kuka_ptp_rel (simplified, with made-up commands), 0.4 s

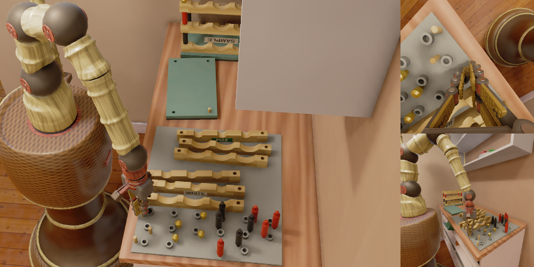R joints 31 6 47 104 0 22 -92, 399 -224 46, 1 -1 -100, -87 50 -1, 9. Torso joints 237. Base. Camera 780 -1079 1484, -14 64 -76, 98 21 -1

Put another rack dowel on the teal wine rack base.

PTP_REL {A1 0.02, A2 -1.38, A3 -0.77, A4 0.78, A5 0.02, A6 1.36, A7 -0.05}
GRIP(0.0)
